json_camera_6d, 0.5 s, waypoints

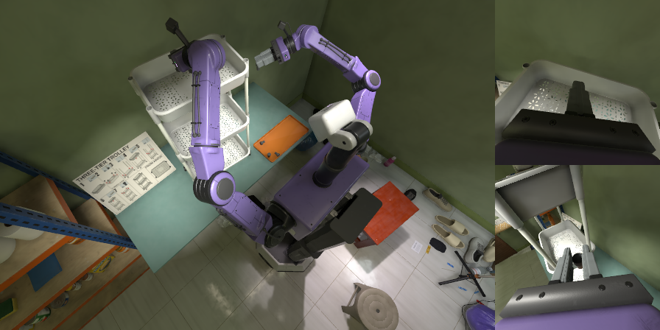R 48 -438 937, -90 35 27, -20 -86 46, 21. L -230 -352 709, -61 -37 70, 72 -63 29, 0. Base. Camera 1259, -2 -44 -90
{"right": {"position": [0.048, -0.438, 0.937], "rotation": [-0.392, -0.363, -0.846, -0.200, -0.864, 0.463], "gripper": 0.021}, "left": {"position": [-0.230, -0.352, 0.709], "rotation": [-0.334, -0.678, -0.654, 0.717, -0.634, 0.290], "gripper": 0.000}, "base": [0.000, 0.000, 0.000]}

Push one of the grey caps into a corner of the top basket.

{"right": {"position": [-0.064, -0.462, 0.762], "rotation": [-0.416, -0.316, -0.853, -0.227, -0.872, 0.434], "gripper": 0.000}, "left": {"position": [-0.230, -0.351, 0.709], "rotation": [-0.335, -0.679, -0.654, 0.718, -0.633, 0.290], "gripper": 0.000}, "base": [0.000, 0.000, 0.000]}
